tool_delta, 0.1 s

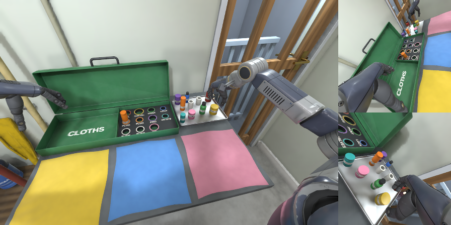R 232 411 542, 15 99 9, -52 0 85, 53, tips 15 13 124, 24 81 125, 6 81 125, -10 40 66, -22 39 60. L -386 297 314, 0 100 0, -55 0 -84, 96, tips 15 12 123, 21 -106 124, 4 -106 125, -13 -107 122, -28 -104 102. Base. Head -12 42. Camera 500, 0 67 74, 100 0 0

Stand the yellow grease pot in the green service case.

R505500531500500500501t500500500i500500500m500500500r500500500l500500500 L500500501 B500500500 E500501
